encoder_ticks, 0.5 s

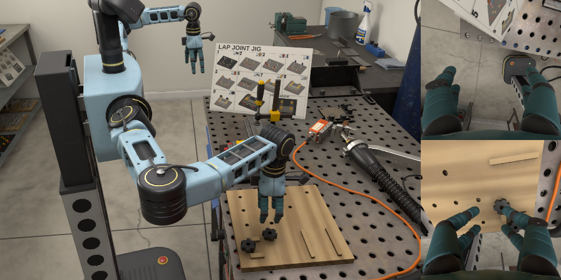R joints 114 89 -113 116 -89 90 -46, 388 -396 92, 0 1 -100, -30 -95 -1, 37, tips 19 -26 131, 19 26 131, -19 27 131, -19 -27 131. L joints 3 106 9 109 -71 96 -69, 387 417 208, 0 0 -100, 0 -100 0, 112, tips 19 66 131, 19 -66 131, -19 -66 131, -19 66 131. Torso joints 670. Base. Camera 47 -1071 777, 22 82 -53, 96 -27 -1
3342,3061,761,3366,1038,3074,1527,37,19,-26,131,19,26,131,-19,27,131,-19,-27,131,2082,3249,2151,3287,1238,3140,1260,112,19,66,131,19,-66,131,-19,-66,131,-19,66,131,670,0,0,2048

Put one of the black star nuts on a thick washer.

3321,3095,757,3344,1010,3061,1484,39,19,-27,131,19,28,131,-19,27,131,-19,-27,131,2082,3250,2151,3287,1238,3140,1260,112,19,66,131,19,-66,131,-19,-66,131,-19,66,131,670,0,0,2048
